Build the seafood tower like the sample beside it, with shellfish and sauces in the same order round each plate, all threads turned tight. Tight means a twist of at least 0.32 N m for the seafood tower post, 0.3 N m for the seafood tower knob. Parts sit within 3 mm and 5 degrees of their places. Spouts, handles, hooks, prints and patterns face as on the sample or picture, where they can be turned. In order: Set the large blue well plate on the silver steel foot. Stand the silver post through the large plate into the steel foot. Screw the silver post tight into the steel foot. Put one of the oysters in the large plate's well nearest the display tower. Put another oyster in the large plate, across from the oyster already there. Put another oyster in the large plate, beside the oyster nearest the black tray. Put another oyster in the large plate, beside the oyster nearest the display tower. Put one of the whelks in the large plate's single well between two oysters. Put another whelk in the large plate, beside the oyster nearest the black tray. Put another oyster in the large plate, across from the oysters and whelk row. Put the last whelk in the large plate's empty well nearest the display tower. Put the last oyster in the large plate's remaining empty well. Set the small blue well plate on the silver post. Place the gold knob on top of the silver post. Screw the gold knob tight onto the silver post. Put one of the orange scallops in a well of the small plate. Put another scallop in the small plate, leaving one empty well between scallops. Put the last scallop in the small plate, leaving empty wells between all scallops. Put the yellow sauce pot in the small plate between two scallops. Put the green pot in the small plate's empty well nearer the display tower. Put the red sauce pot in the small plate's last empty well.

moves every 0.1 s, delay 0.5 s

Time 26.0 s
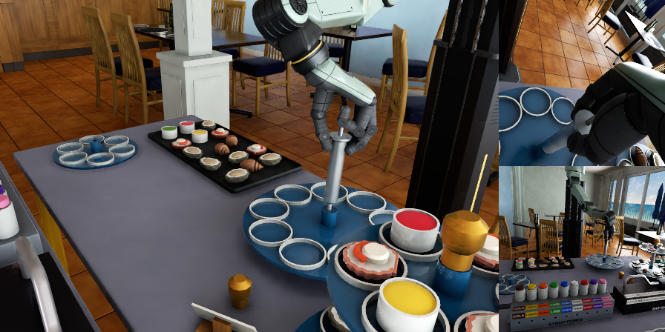C525 R543575433500600500600500504019t519534648i530572650m507573650r487551567e567507493

R499504501
R499504501
R500505500
R500504500
R500504500
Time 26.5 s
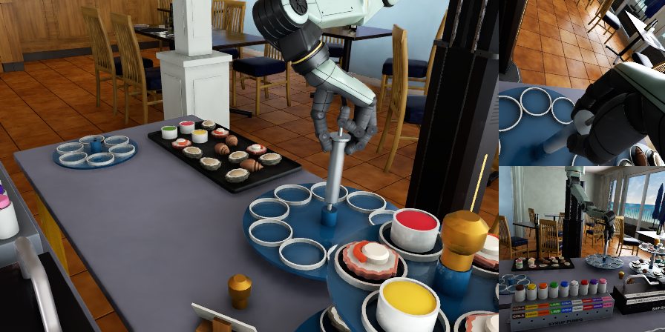C525 R543575433500600500600500504019t519534648i530572650m508572649r487551567e567507492

R500503500
hold
Rt502518496i499492498m500494498
hold
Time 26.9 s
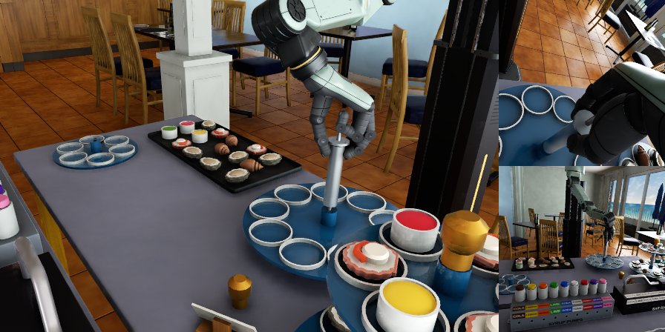C525 R542578434500600500600500503019t519534648i530572650m508572649r487551567e566505492

hold
R501500501500503500500t504530491i498487495m500488495r500500501
R501500501500509500500t505538485i497483492m499484492
R501500501500517500500t505538485i497482492
